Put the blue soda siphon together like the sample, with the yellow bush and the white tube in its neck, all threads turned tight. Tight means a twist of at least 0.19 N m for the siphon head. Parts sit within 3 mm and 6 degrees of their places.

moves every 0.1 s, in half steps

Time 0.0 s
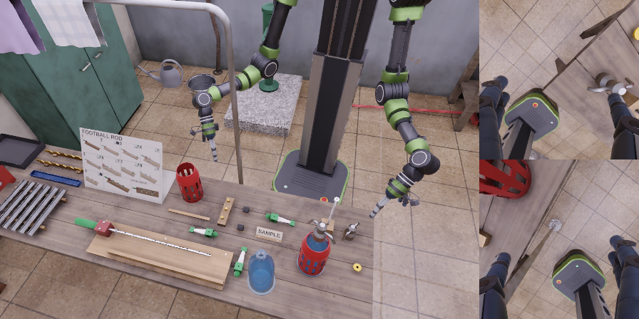C550 R447769492496600491465507593126t500425646i512574647m488574647e514706561 L625770403497600491408494461126t500575645i512426647m488426647e640706501

R500498502 L500498502
R505484506496498504500 L492478503496504500500
R509462511493492509500 L480448504488508503500
R516440519487488515500 L468414505480512504500
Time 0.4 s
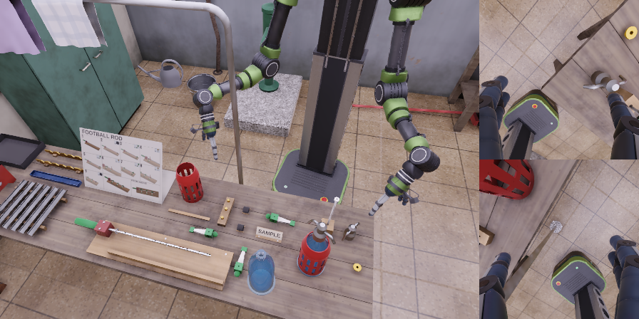C550 R447767492494599490463507593126t500425646i512574647m488574647e516706563 L624767403496599489408492462126t500575645i512426647m488426647e640707502

R522422526484486520500 L461390509474516504500
R529410530480484522500 L457376514472518504500
R533404533478484524500 L455372518470518505500
R539398535478484524500 L458372520472516502500
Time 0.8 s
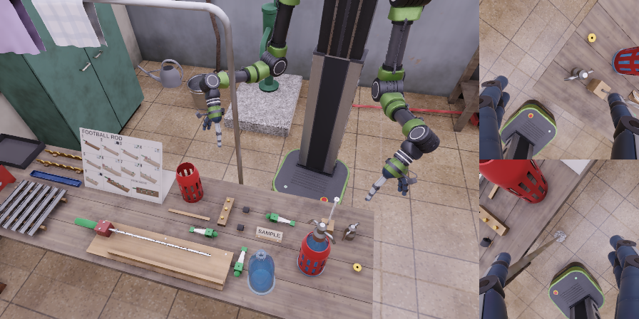C550 R452751497482595476453513587126t500425646i512574647m488574647e525709570 L616744405492596472404484475126t500575645i512426647m488426647e639709509

R545392536480484524500 L458374524474516502500
R552388538484482520500 L458372526476516502500
R556386539489482517500 L460374530478516502500
R561384535495482510500 L463374533482514502500
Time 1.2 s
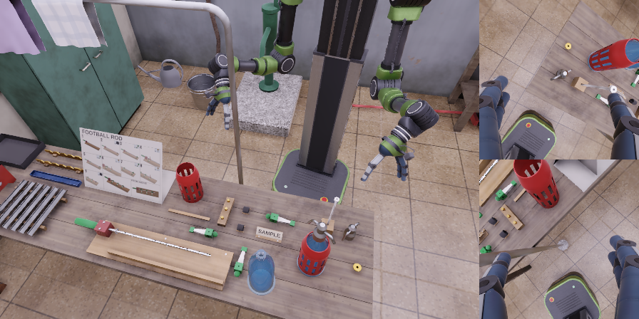C550 R460731503473590465442514581126t500425646i512574647m488574647e536711576 L608722409488591459403481487126t500575645i512426647m488426647e638709513

R565384526496482502500 L463374537486514501500
R568386514493482495500 L465372539490512501500
R570388502489484489500 L465374541494512501500
R567388488485484485500 L468374545496512500500
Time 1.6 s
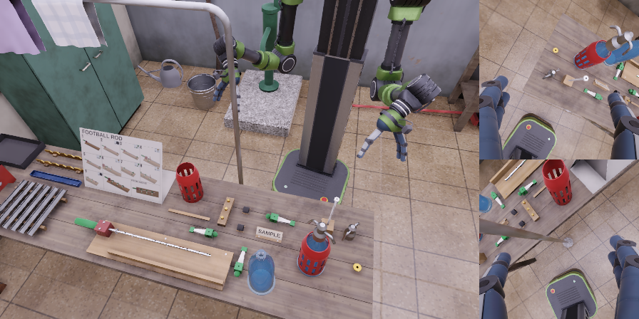C550 R472712505479589459435519574126t500425646i512574647m488574647e537711577 L602700415484588455402480495126t500575645i512426647m488426647e636709509

R564386478482486483500 L470376547496512500500
R555382469485488485500 L472376551496512500500
R547380464489490487500 L473380553496510502500
R539378460491494491500 L474388550496510502500
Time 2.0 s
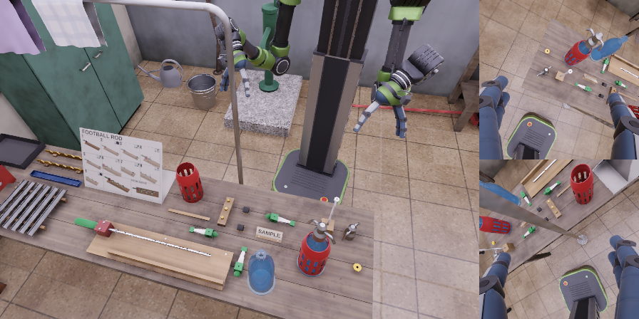C550 R482691499489586450432530567126t500425646i512574647m488574647e529710572 L597679424481587454402479502126t500575645i512426647m488426647e634706499

R530378457 L478400546496510502500
R525386460496500496500 L481418540496510502500
R521396464498502496500 L487434533496508502500
R517412470498504498500 L492456525
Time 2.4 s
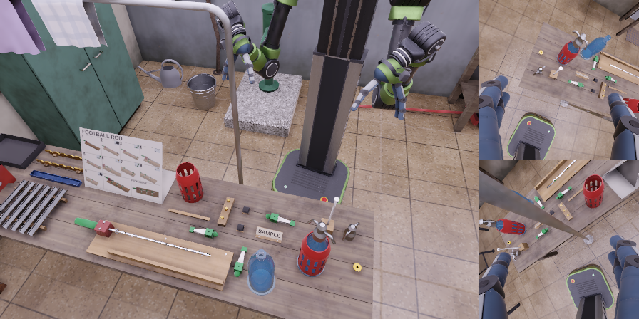C550 R485672492491585449433533567126t500425646i512574647m488574647e515706560 L593665430477585453403478507126t500575645i512426647m488426647e631701489

R514428477498506498500 L497476516
R511450485 L501490508
hold
R504488498498500500500
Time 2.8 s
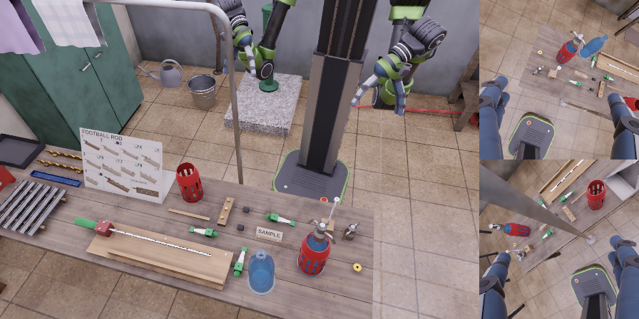C550 R487664489490585448435534568126t500425646i512574647m488574647e508702553 L593663431477585453403478508126t500575645i512426647m488426647e630700487

hold
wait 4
R502500504 L502498504
R503498506
hold
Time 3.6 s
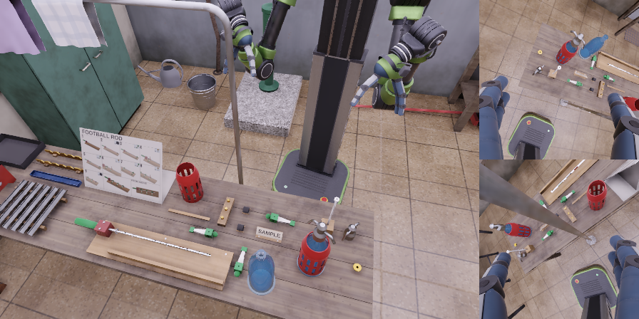C550 R487664489490585448435534568126t500425646i512574647m488574647e508702553 L593663431477585453403478508126t500575645i512426647m488426647e630700486

hold
hold
L502498502
R500502502 L502502502
R500512502e500512500 L502510502e500512500
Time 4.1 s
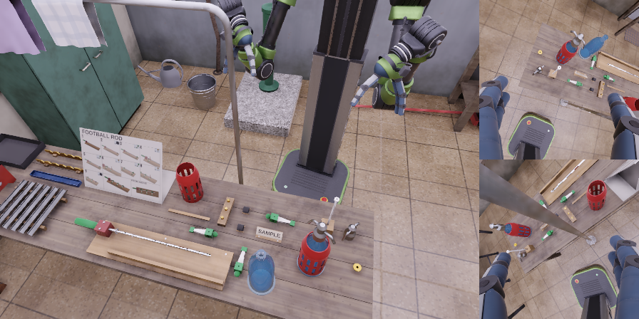C550 R487664489490585448435534568126t500425646i512574647m488574647e508702553 L593663431477585453403478508126t500575645i512426647m488426647e630700486

R502524502e500526500 L502524504e500526500
R502538502e500540498 L502538504e500540498
R502550502e502550500 L502550502e500550502
R500560502e508558505 L500560502e503558510
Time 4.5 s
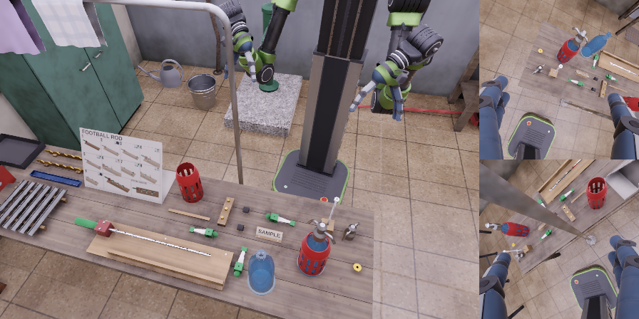C550 R487672489490585448435534568126t500425646i512574647m488574647e509707553 L593671431477585453403478508126t500575645i512426647m488426647e630706487

R502562502e509558507 L500562502e503558512
R502556504e506554503 L500556502e501556508
R502548504e500550500 L502548502e500550500
R500548502e500550498 L502548502e500550500
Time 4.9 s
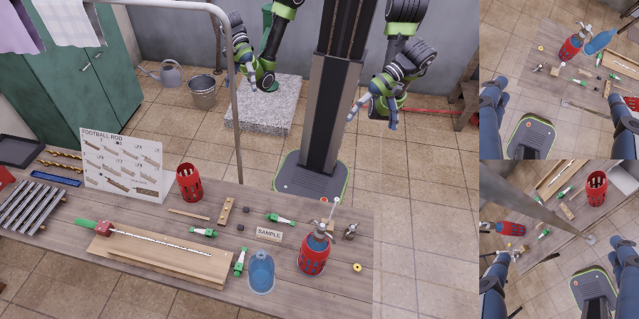C550 R487681489490585448435534568126t500425646i512574647m488574647e510717554 L593679431477585453403478508126t500575645i512426647m488426647e630715488

R500546502e498548496 L502546502e500550498
R500550502e500550498 L502548502e500550500
R502546502e498550498 L500546502e500550498
R502548502e500550498 L500548502e500550500
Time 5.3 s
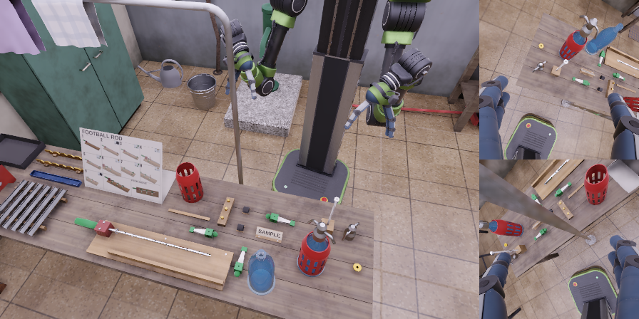C550 R487690489490585448435534568126t500425646i512574647m488574647e510726554 L593689431477585453403478508126t500575645i512426647m488426647e630724488

R502548502e500550498 L500548502e500550500
R502550502e500550500 L502550502e500552500
R502548502e498550498 L502548504e500550498
R500548502e498550498 L502548504e500550498
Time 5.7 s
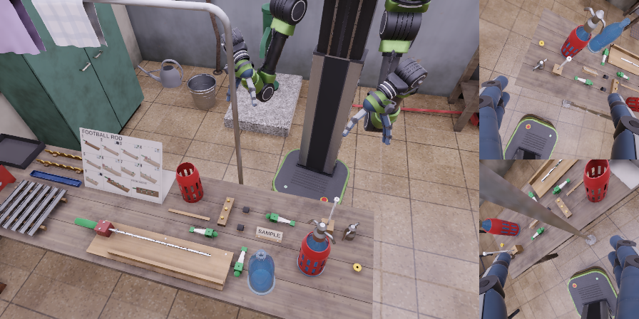C550 R487699489490585448435534568126t500425646i512574647m488574647e510734554 L593698431477585453403478508126t500575645i512426647m488426647e630733488

R500548502e498550498 L502548502e500550500
R500548502e498550498 L502548502e500550498
R502546502e496550496 L502546502e500550496
R502538502e491546491 L500538502e497546488
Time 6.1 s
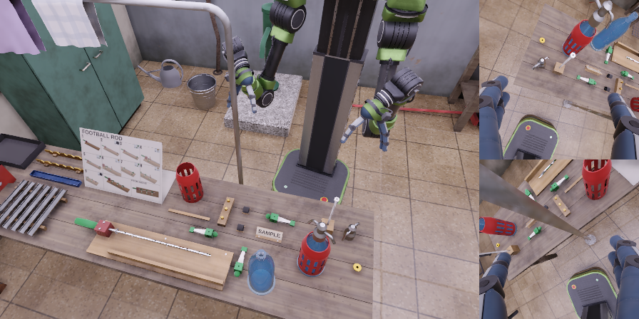C550 R487706489490585448435534568126t500425646i512574647m488574647e509743554 L593705431477585453403478508126t500575645i512426647m488426647e630741488

R502528502e489536491 L500528502e497534486
hold
hold
hold
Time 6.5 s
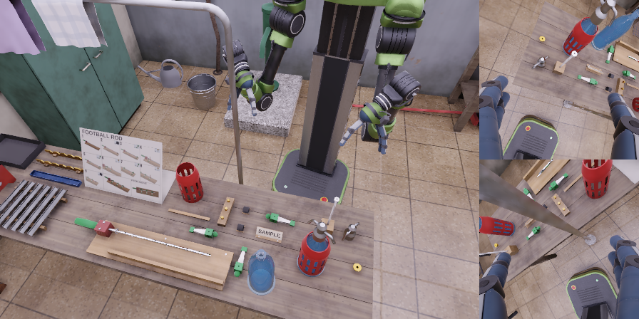C550 R487710489490585448435534568126t500425646i512574647m488574647e508747553 L593709431477585453403478508126t500575645i512426647m488426647e630746486

hold
B499499497
B498495489
B495490478
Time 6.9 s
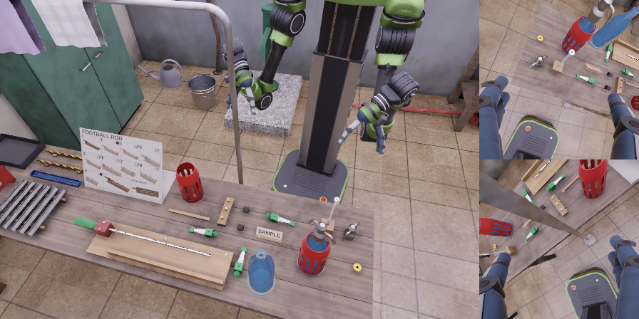C550 R485710492489585448436534569126t500425646i512574647m488574647e507747555 L590709432476585453403478510126t500575645i512426647m488426647e628746487

R497500506 B492485466
B489480455
B486475445
B484472437
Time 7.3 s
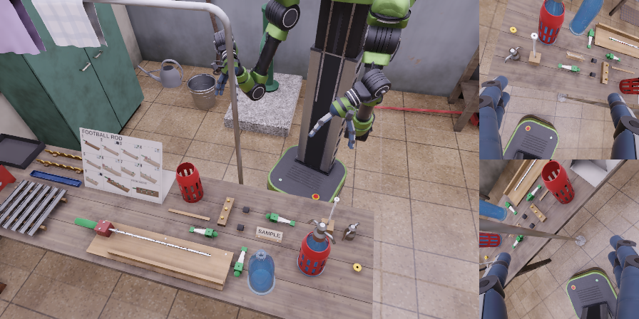C550 R469710518482585450447534578126t500425646i512574647m488574647e501747574 L564709444469585457405478524126t500575645i512426647m488426647e612746491

B482470431
B481469426
B480467423
B480467421
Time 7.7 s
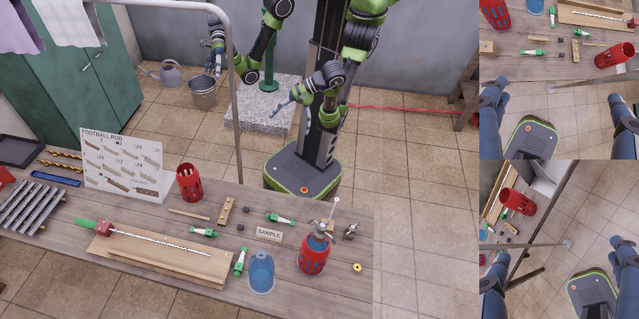C550 R452710563471585456466534587126t500425646i512574647m488574647e496747609 L528709469461585465413478544126t500575645i512426647m488426647e586746504

B480467423
B481468426
B483470430
B485473436
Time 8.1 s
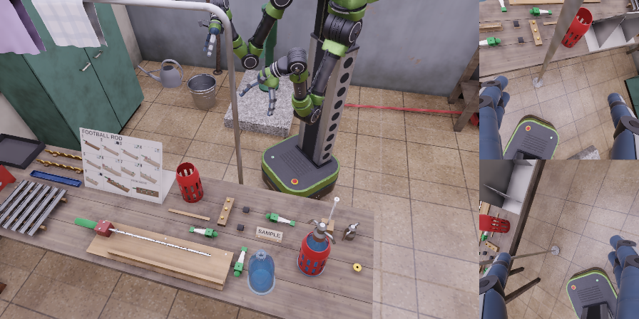C550 R445710609462585463485534593126t500425646i512574647m488574647e498747645 L499709501454585474425478562126t500575645i512426647m488426647e563746522

B486476445
B489480455
B492485465
B495490477
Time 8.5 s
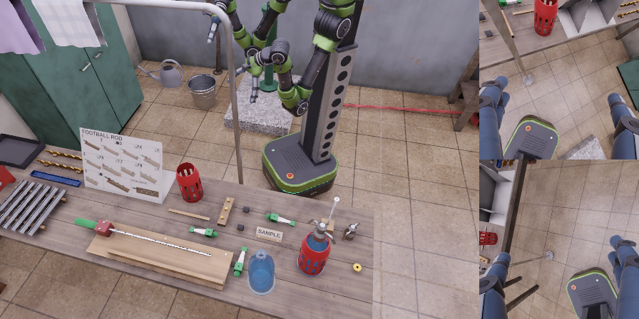C550 R446710636458585468497534594126t500425646i512574647m488574647e504747667 L486709522451585480433478571126t500575645i512426647m488426647e550746536

B497495489
B503500496
B513503496
B525505494
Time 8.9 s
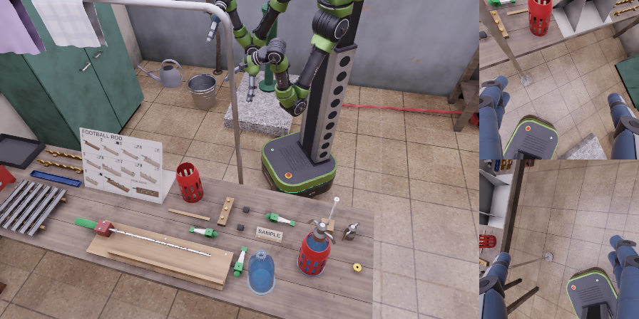C550 R445709637457585469499534594126t500425646i512574647m488574647e503747669 L482708522450585481435478572126t500575645i512426647m488426647e547746537

B536507491
B545508488
B550509486
B552509486
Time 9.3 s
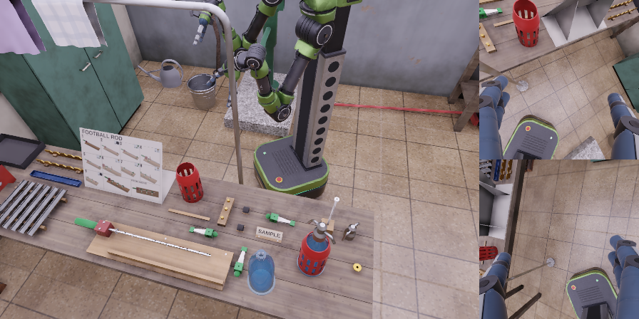C550 R429710632456585470502534594126t500425646i512574647m488574647e489747662 L463709516450585483437478574126t500575645i512426647m488426647e528746529

B550509486
B546509487
B539508489
B531506492
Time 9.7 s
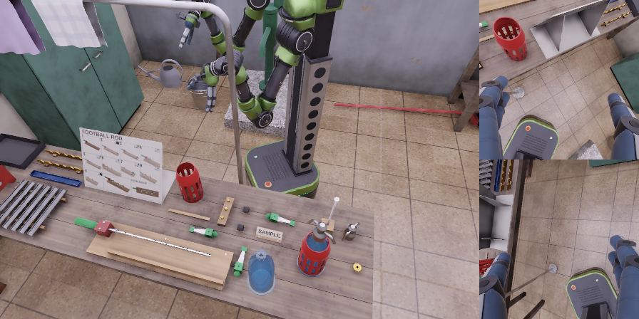C550 R410710627455585472506534594126t500425646i512574647m488574647e473747655 L440709509450585485440478577126t500575645i512426647m488426647e507746521

B520503495
R506498503
hold
hold
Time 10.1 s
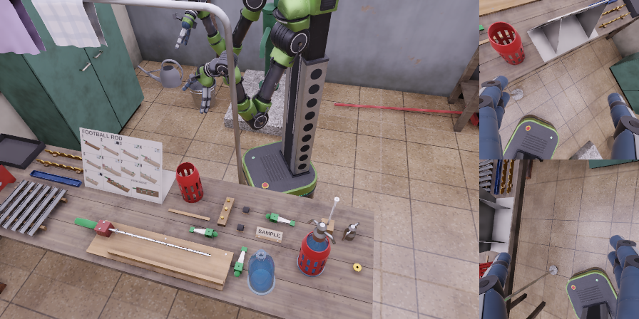C550 R408710627455585472506534594126t500425646i512574647m488574647e469747654 L437709509449585485441478577126t500575645i512426647m488426647e502746519

hold
hold
hold
hold
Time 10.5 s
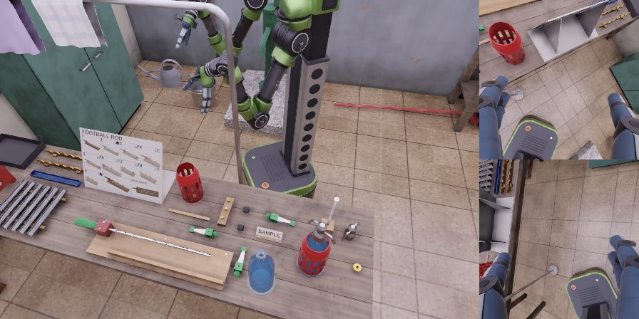C550 R408710626455585472506534594126t500425646i512574647m488574647e469747654 L436709509450585485441478577126t500575645i512426647m488426647e502746519

hold
hold
hold
hold
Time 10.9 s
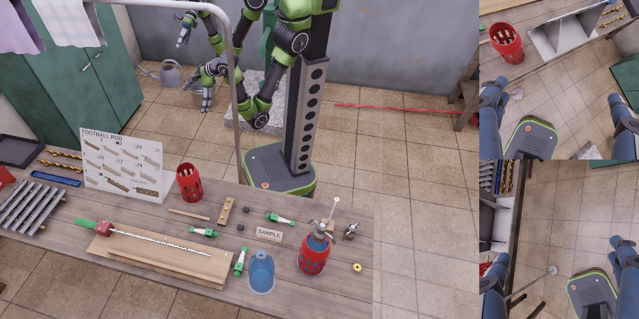C550 R408710627455585472506534594126t500425646i512574647m488574647e469747654 L437709509449585485441478577126t500575645i512426647m488426647e502746519

hold
L490520479498494498500
L478540458496486498500
L472564436492476499500
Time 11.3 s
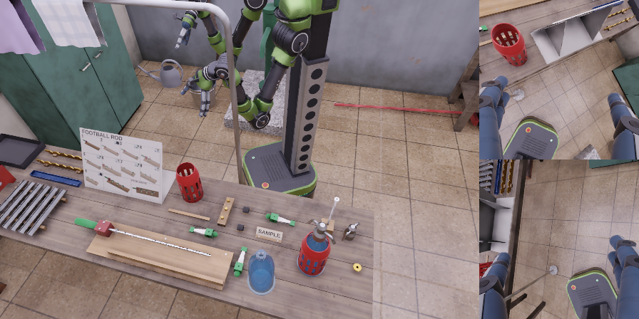C550 R408710627455585472506534594126t500425646i512574647m488574647e469747654 L434713505451585482437480575126t500575645i512426647m488426647e503746520

L473576426488470501500
L479582426482468506500
L486580429477466508500
L492576436473466508500
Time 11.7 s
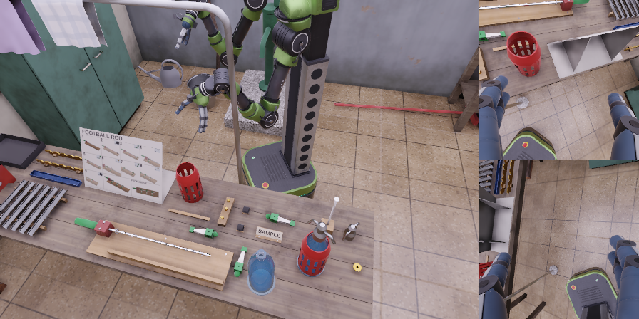C550 R408710626455585472506534594126t500425646i512574647m488574647e469747654 L430727492454581465424485563126t500575645i512426647m488426647e513751526

L497572442469468509500
L499566446466470507500
L501562448466470507500
L503558447464470505500
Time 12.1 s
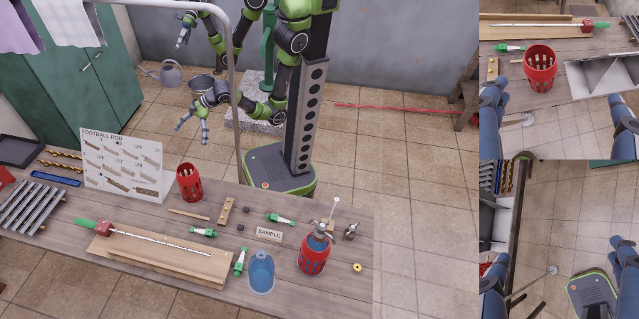C550 R408710627455585472506534594126t500425646i512574647m488574647e469747654 L429738482460571443414492550126t500575645i512426647m488426647e525755534

L503556446464472505500
L501554448464472505500
L498550450466474505500
L494544456470478507500
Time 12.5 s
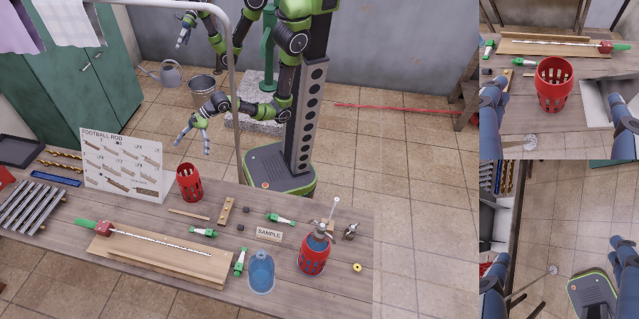C550 R408710627455585472506534594126t500425646i512574647m488574647e469747654 L429747472469557424407499536126t500575645i512426647m488426647e533756538

L492538461472482506500
L491532469476486506500
L492524477482490504500
L495514486488494503500
